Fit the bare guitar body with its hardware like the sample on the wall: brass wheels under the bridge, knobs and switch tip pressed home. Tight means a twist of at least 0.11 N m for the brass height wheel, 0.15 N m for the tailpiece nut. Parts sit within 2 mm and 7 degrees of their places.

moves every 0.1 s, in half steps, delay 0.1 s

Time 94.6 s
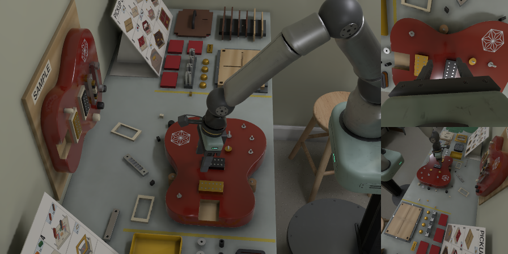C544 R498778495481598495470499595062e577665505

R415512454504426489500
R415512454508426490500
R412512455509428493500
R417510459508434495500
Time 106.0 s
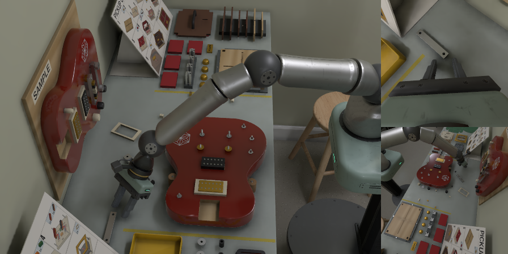C544 R442799469455581462435500576039e544709516

R492480493
R494470498
R498470499
R500480500
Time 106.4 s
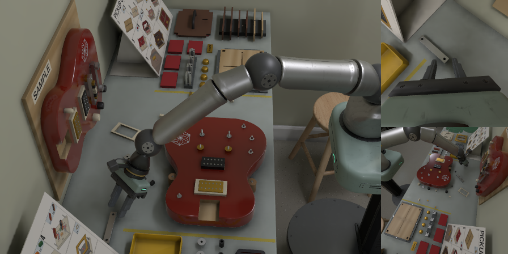C544 R440794467455581462435500576039e544707515

hold
hold
hold
R496488492500496500500
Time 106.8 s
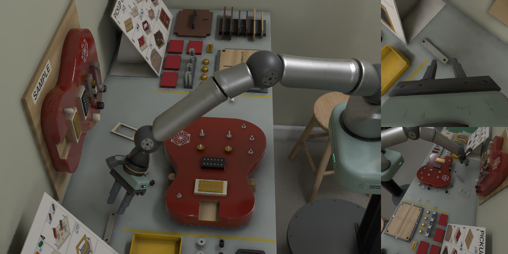C544 R440793467455581462435500576039e545706515

R494480487500492500500
R492496486500492500500
R493516491500492500500
R496516494
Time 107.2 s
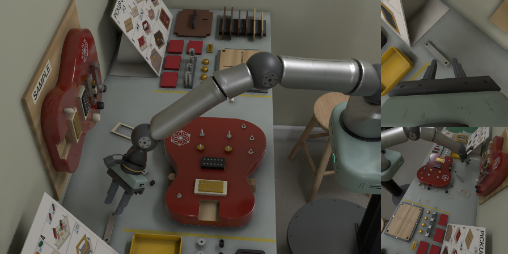C544 R439791465457581459431500573039e543710514

hold
R501500498
hold
R500504500
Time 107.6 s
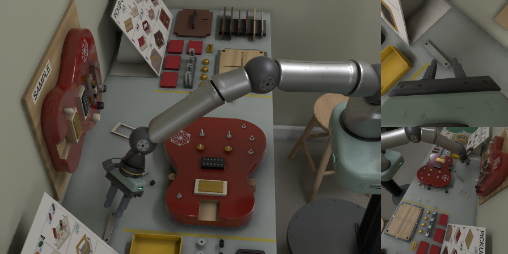C544 R439793464458581459430500572039e543711514

R500518500
R502534501
R505532504
R507520509
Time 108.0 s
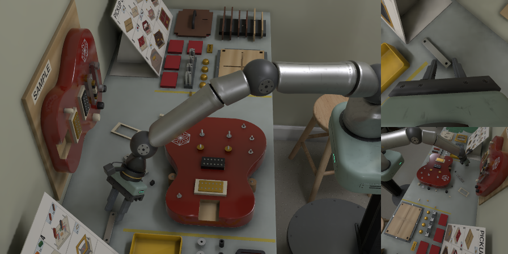C544 R439798465458581459430500572039e542714515

R509506510
R509500510
R508500507
hold
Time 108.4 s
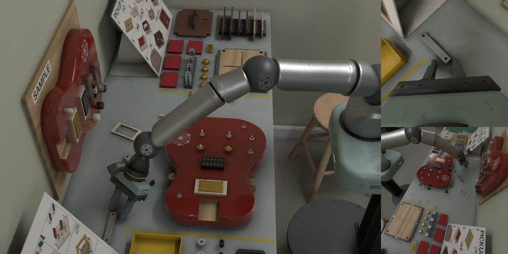C544 R441799467457581459430500572039e543711517

hold
R500500500501500498461
hold
hold
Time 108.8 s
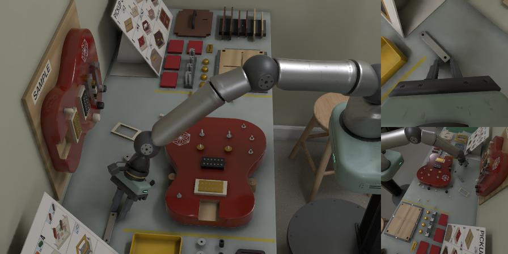C544 R441799467458581459430500572000e543711517

hold
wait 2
R500500500500500500539
hold
hold
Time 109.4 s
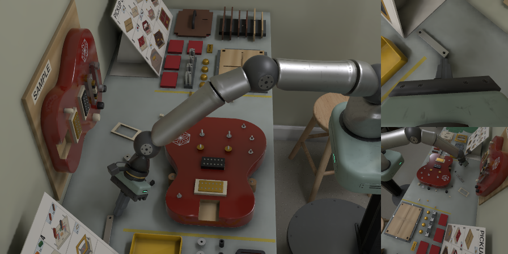C544 R441799467458581459430500572028e543711516

hold
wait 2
R497500497
R490500492
R489496490
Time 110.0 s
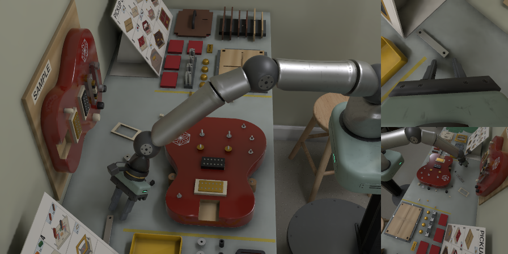C544 R441799466458581459430500572039e542713516

R491486490
R494474493
R497468497
R498474499
